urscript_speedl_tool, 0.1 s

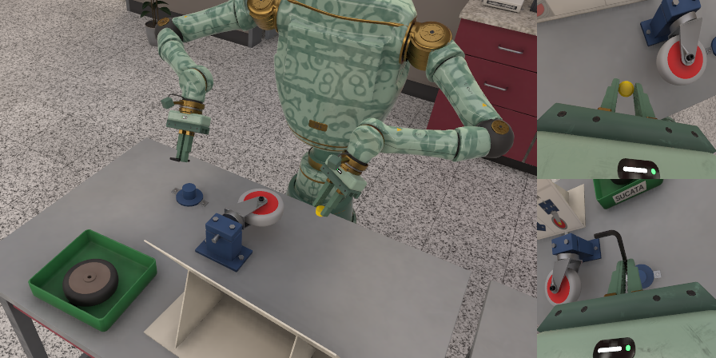R -191 805 1052, -14 79 -59, -88 17 44, 6. L 178 808 878, -45 86 -24, -47 0 88, 26. Base. Camera 966, 4 64 77, 100 -6 0

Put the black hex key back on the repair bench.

speedl(in_tool([0.068, 0.206, 0.017, -0.57, -0.43, 1.56]), a=5) # right
rq_move(255) # right
speedl(in_tool([0.000, 0.000, 0.000, 0.00, 0.00, 0.00]), a=5) # left
rq_move(254) # left
set_base([0.000, 0.000, 0.00])
